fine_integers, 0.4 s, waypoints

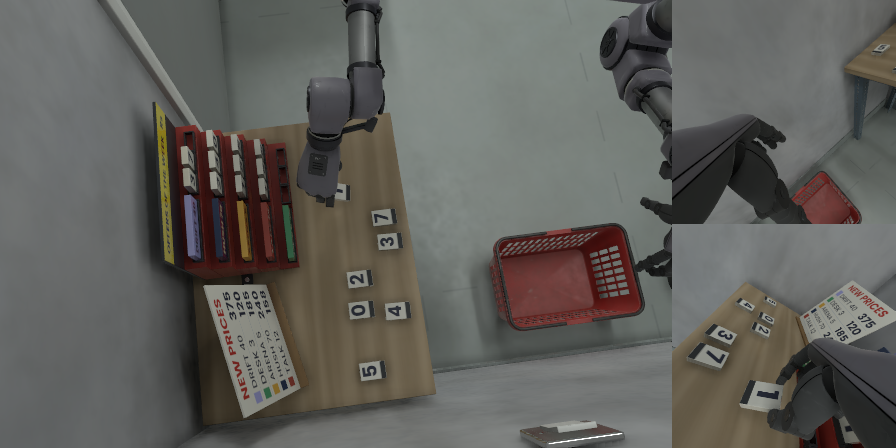R 292 -320 72, -1 1 -100, 100 -4 -1, 18, tips 15 23 124, 22 67 126, 5 44 68, -11 40 60, -27 38 55. L 334 257 187, -17 -8 -98, -98 -10 18, 96, tips 15 12 123, 26 -105 124, 5 -106 125, -16 -106 122, -40 -102 103. Base. Camera 590 -263 1101, -22 -3 -98, -13 99 0
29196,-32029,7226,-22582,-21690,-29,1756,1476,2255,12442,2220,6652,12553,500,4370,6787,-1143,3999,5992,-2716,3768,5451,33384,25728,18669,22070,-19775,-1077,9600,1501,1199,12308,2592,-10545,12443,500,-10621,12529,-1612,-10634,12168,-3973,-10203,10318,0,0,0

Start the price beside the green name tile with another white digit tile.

28011,-35387,9778,-27393,-22429,5769,218,1656,3586,12132,2121,5356,12152,500,4373,6388,-1143,4099,5692,-2722,3892,5193,33414,25710,18671,22067,-19774,-1072,9600,1500,1198,12308,2592,-10544,12443,500,-10621,12530,-1612,-10634,12168,-3973,-10203,10318,1,-5,0
